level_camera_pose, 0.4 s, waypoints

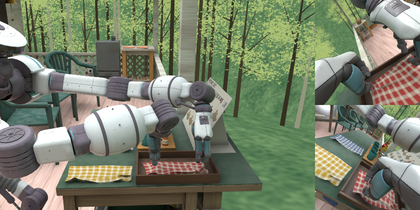R -6 548 1015, 0 100 2, -6 -2 100, 20, tips 21 38 153, 30 78 154, 6 78 155. L 170 544 1029, 0 100 2, -6 -2 100, 20, tips 21 -38 153, 30 -78 154, 6 -78 155. Base. Camera 633, 0 31 95, 100 -1 0
R499637504500600502494498600020t500500500i500500500m500500500 L542636507500600502494498600020t500500500i500500500m500500500 B500500500

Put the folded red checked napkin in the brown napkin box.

R499636504499600502494498600020 L542635507500600502494498600020i500499501
